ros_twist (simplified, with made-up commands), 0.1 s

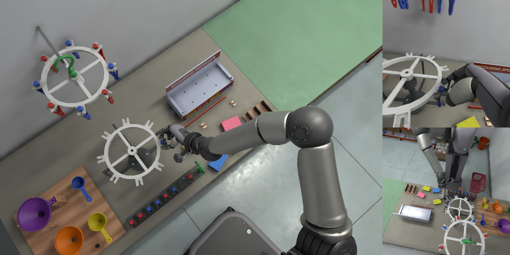R 561 -87 160, 29 59 -75, 90 -44 0, 12, tips 13 22 105, 13 57 106, 6 37 58, -8 34 52. Base. Camera 331 9 1092, 21 -20 -96, -70 -72 0

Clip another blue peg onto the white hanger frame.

twist: {linear: {x: 0.000, y: 0.000, z: 0.000}, angular: {x: 0.00, y: 0.00, z: 0.00}}
gripper: {position: 0.013}
thumb: {thumb_x: 0.000, thumb_y: 0.000, thumb_z: 0.000}
index: {index_x: 0.000, index_y: 0.000, index_z: 0.000}
middle: {middle_x: 0.000, middle_y: -0.004, middle_z: 0.012}
ring: {ring_x: 0.000, ring_y: 0.001, ring_z: 0.010}
cmd_vel: {linear: {x: 0.000, y: 0.000}, angular: {z: 0.00}}
